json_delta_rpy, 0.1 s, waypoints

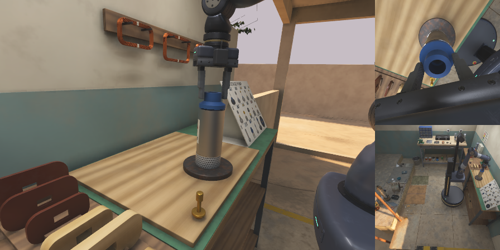R 454 3 234, -1 0 -100, -71 -70 1, 56. Base. Camera 237 497 281, 50 -83 -25, -85 -52 4

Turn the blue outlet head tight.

{"arm": {"position": {"x": 0.8, "y": -0.2, "z": -0.1}, "rotation": {"roll": 0.0, "pitch": -0.1, "yaw": -0.3}, "grip": 0.39}, "base": {"forward": 0.2, "left": -0.2, "turn_left": 0.0}}
